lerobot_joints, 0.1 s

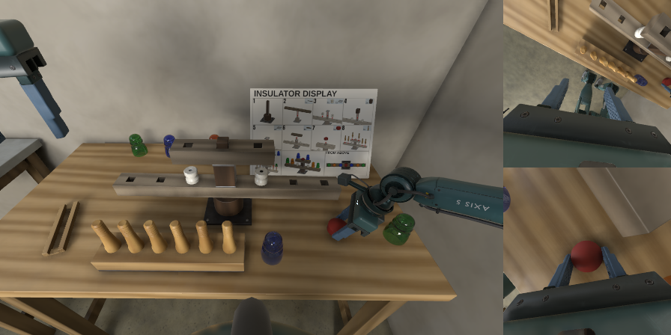R joints 74 59 -98 99 -92 51 -27, 470 -242 18, 15 32 -94, 91 -42 1, 53. L joints 127 63 -93 107 117 -113 64, 368 301 381, 0 -1 -100, 25 -97 1, 66. Torso joints 354. Base. Head 0 40. Camera 114 0 531, 76 0 -64, 0 -100 0
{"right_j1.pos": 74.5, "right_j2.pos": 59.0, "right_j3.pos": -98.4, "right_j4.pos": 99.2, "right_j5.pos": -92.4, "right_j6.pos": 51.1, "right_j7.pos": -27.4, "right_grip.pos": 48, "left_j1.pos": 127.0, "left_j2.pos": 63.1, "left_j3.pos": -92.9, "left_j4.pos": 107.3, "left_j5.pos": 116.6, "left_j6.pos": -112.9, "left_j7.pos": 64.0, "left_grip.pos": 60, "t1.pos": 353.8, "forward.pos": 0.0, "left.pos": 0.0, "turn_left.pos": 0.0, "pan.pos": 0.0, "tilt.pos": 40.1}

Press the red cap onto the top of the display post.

{"right_j1.pos": 75.2, "right_j2.pos": 59.4, "right_j3.pos": -98.0, "right_j4.pos": 99.9, "right_j5.pos": -92.1, "right_j6.pos": 52.0, "right_j7.pos": -27.1, "right_grip.pos": 39, "left_j1.pos": 127.0, "left_j2.pos": 63.2, "left_j3.pos": -92.9, "left_j4.pos": 107.3, "left_j5.pos": 116.6, "left_j6.pos": -112.9, "left_j7.pos": 64.0, "left_grip.pos": 60, "t1.pos": 353.9, "forward.pos": -0.1, "left.pos": 0.0, "turn_left.pos": 0.0, "pan.pos": 0.2, "tilt.pos": 40.2}
